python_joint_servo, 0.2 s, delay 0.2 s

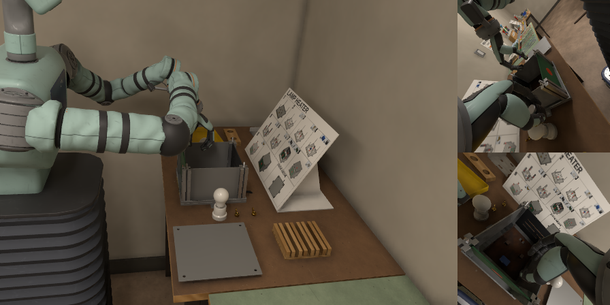R joints 84 14 -66 85 96 -115 121, 453 93 165, -26 -1 -96, 96 0 -26, 28, tips 13 19 105, 20 60 105, 6 59 105. L joints 23 51 -2 115 112 -104 -3, 425 269 154, 10 3 -99, -36 93 -1, 15, tips 13 -25 104, 19 -51 105, 5 -54 105. Torso joints 302. Base. Camera 298 -986 708, 21 86 -46, 98 -19 8
right.servo_j([1.473, 0.250, -1.149, 1.477, 1.672, -2.016, 2.111])
right.gripper.move(0.028)
right.move_thumb(0.013, 0.019, 0.105)
right.move_index(0.020, 0.060, 0.105)
right.move_middle(0.006, 0.059, 0.105)
left.servo_j([0.393, 0.898, -0.039, 2.004, 1.956, -1.811, -0.061])
left.gripper.move(0.015)
left.move_thumb(0.013, -0.025, 0.104)
left.move_index(0.019, -0.051, 0.105)
left.move_middle(0.005, -0.054, 0.105)
torso.move(0.302)
base.move(0.000, 0.000, 0.000)

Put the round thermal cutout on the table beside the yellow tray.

right.servo_j([1.482, 0.201, -1.148, 1.422, 1.644, -1.997, 2.099])
left.servo_j([0.229, 0.722, -0.024, 1.911, 1.757, -1.749, -0.311])
left.gripper.move(0.000)
left.move_thumb(0.015, -0.045, 0.097)
left.move_index(0.018, -0.041, 0.101)
left.move_middle(0.005, -0.045, 0.101)
